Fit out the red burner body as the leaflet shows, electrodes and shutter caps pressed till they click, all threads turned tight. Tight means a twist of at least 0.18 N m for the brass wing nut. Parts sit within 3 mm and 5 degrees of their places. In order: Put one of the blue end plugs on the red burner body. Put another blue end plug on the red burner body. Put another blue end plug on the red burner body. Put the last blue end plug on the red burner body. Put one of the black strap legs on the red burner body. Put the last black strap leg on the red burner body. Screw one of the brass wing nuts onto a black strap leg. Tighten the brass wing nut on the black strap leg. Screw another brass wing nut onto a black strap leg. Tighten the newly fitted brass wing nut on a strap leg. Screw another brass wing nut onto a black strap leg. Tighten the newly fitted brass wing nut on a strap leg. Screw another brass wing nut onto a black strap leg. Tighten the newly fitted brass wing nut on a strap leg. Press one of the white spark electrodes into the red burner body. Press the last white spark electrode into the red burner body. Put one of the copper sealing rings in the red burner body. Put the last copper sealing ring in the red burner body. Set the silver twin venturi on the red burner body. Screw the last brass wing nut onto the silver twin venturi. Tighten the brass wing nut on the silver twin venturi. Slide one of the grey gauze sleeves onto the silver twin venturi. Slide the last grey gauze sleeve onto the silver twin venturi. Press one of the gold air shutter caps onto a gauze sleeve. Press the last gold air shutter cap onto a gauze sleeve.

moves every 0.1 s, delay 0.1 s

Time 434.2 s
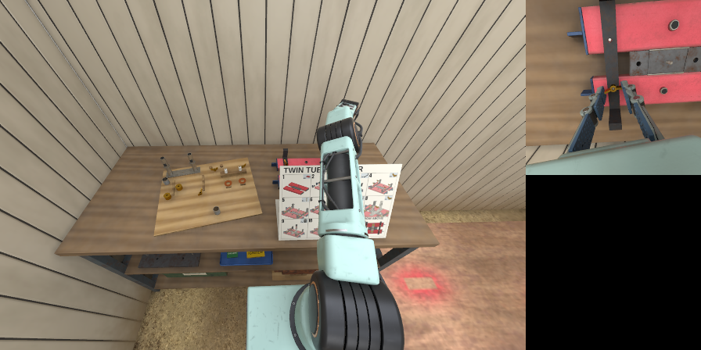C549 R583667420500600500401500484035e548576342 E498548

R500500499500502500500
hold
hold
R500500500500501500511
hold
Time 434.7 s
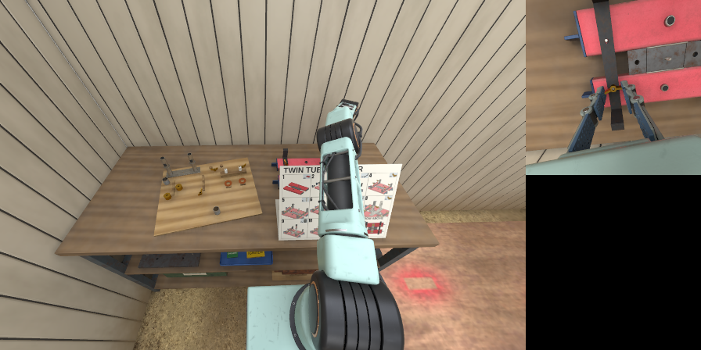C549 R583668420500600500401500485035e548576342 E498548

hold
hold
hold
hold
R500494500
R499488500
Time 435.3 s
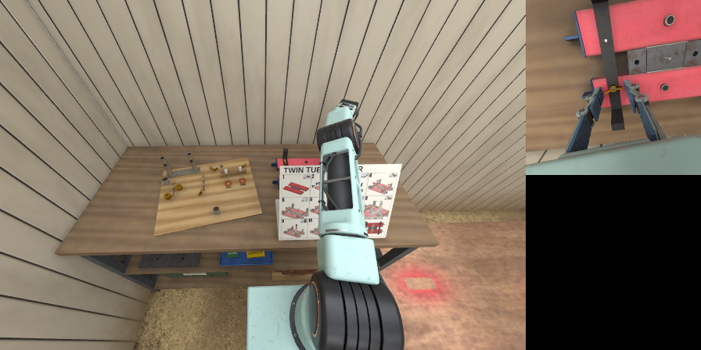C549 R583667420500600500401500486046e548575342 E498548

R496479500500497500500
R491473500500492500468
R477472501500481500500
R463477501500469500500
R453484502500462500500
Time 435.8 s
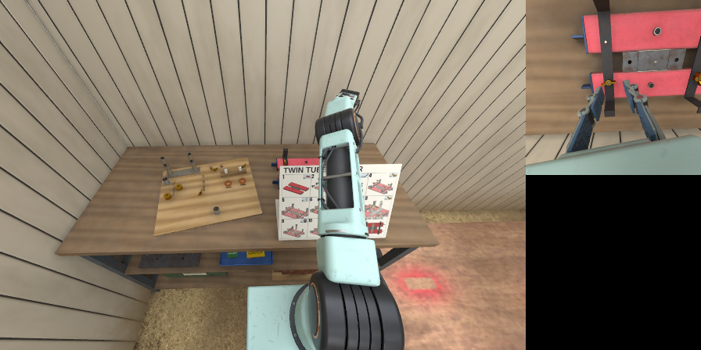C549 R576655420500600501406500465032e541564340 E498548

R450491501499459500500
R450496501499458500500
R448498502500457501500
R449500501500458501500
R449500502500457500500
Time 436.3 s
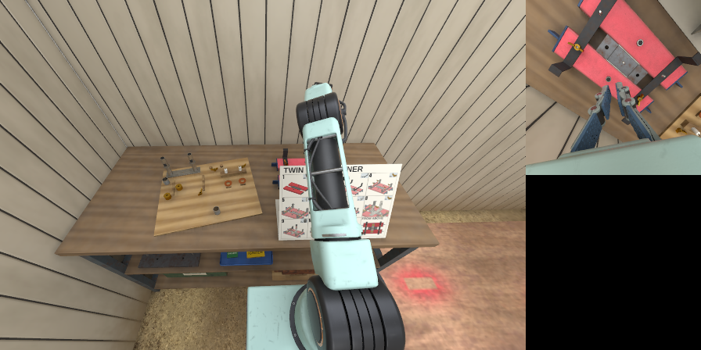C549 R548651421499600500459500409014e528556338 E498548

R450503502500458500500
R450506502500458500500
R452513502500460500500
R455518502500463501500
R466518501499472501500
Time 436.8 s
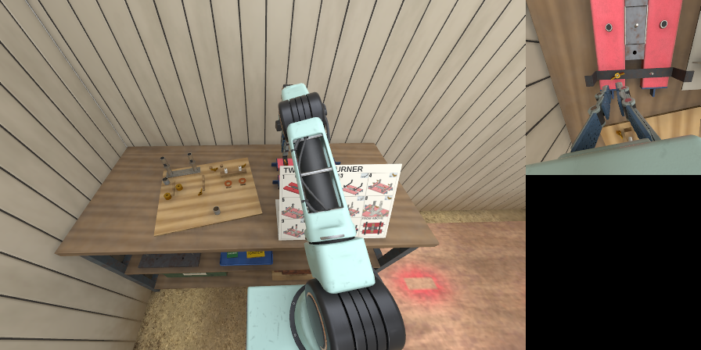C549 R523654422500600500530500405014e520558338 E498548

R479512501500482500500
R490506500500491500500
hold
hold
hold
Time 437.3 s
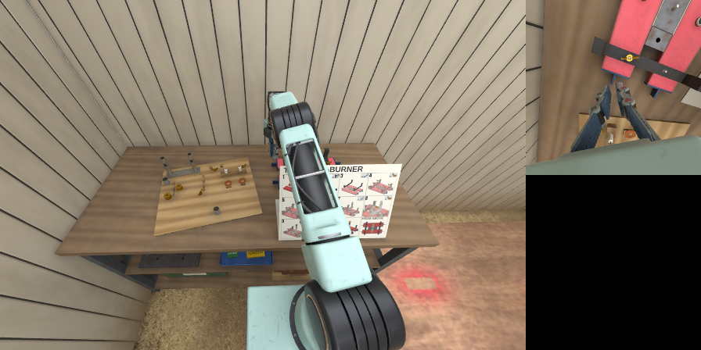C549 R512660422500600499558499418014e516562339 E498548

B500502500
B500506500
B500512500
B500519500
B500525500
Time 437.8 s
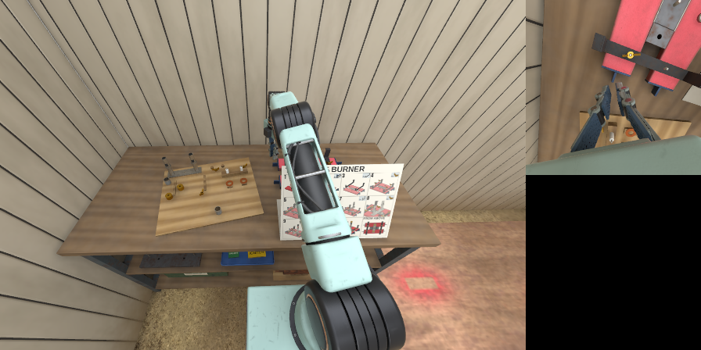C549 R512660422499600499558500418014e516562339 E498548

B500529500
B499532500
B499534500
B500534501
B500533501
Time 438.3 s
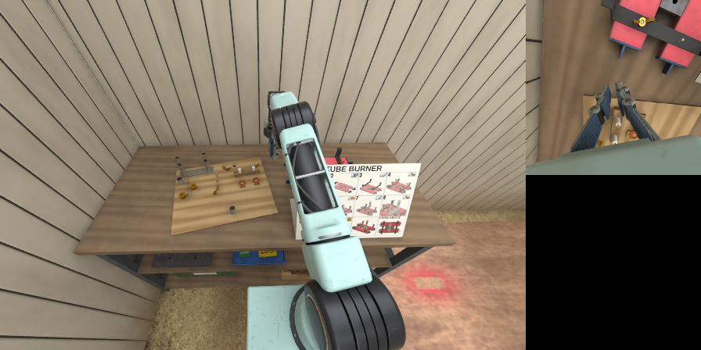C549 R512660422500600499558500418014e514562339 E498548

B500530500
B500526500
B500522500
B500516500
B500510500
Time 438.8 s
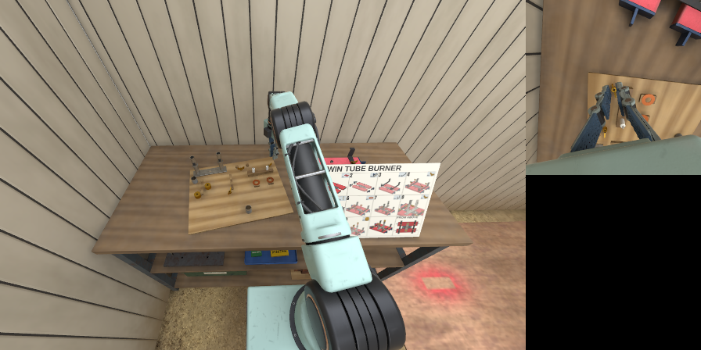C549 R512660422500600499557499418014e516562339 E498548

hold
hold
B500500500
R501504500
R502510500
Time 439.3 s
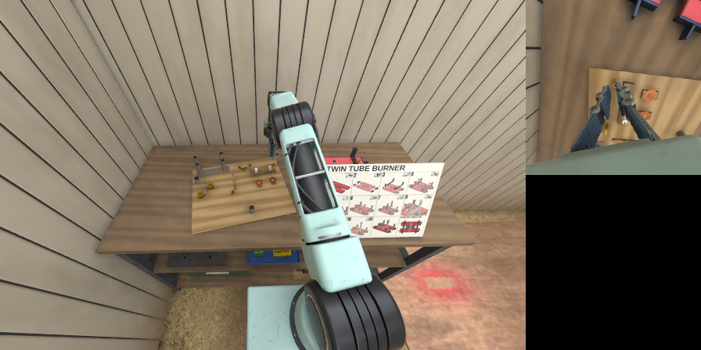C549 R512660422500600499558500418014e516562339 E498548

R504517500
R505520500501501500500
R504519501
R502517500
R501512501
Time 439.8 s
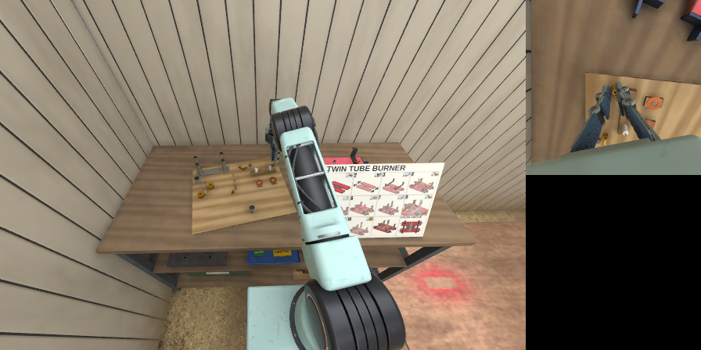C549 R514669422500600500557500418014e517567340 E498548

R500507500
hold
hold
hold
R500500500500500500486
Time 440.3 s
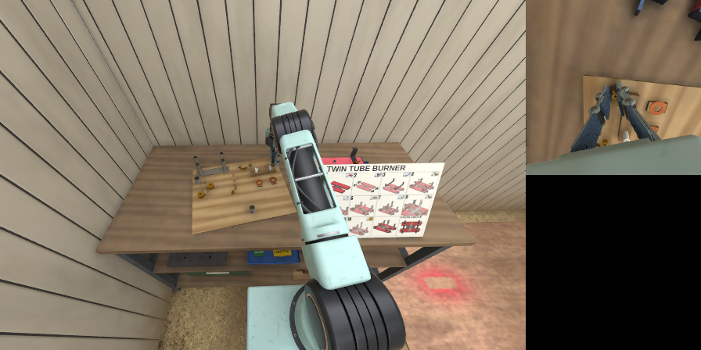C549 R514672422500600500557500418014e517568341 E498548

hold
hold
hold
hold
hold
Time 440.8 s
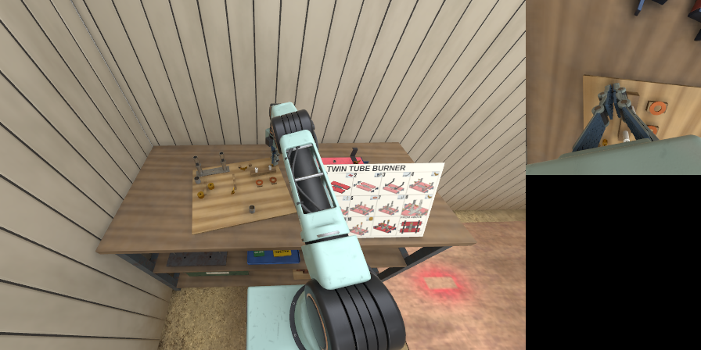C549 R514672422500600500557500418003e517568341 E498548

hold
hold
R500493500
R501486500500499500500
R509481497500492500500
R520482494499483500500
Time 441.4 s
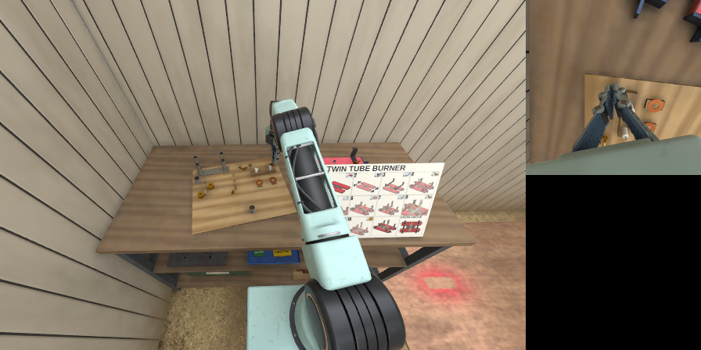C549 R515668422500600500559500419003e517566340 E498548

R533487491499472500500
R543493488499463500500
R547496487500459500500
R548496487500458500500
R548496487499458500500
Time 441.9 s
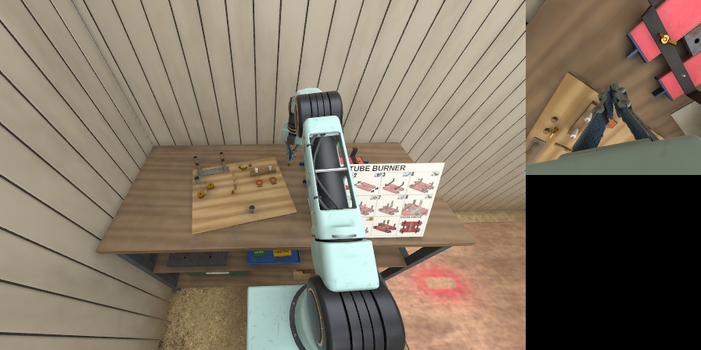C549 R539663415500600500597500477003e532553337 E498548

R547496487499458500500
R547497487500458500500
R548496486500458500500
R548496487500458500500
R547496487500458500500
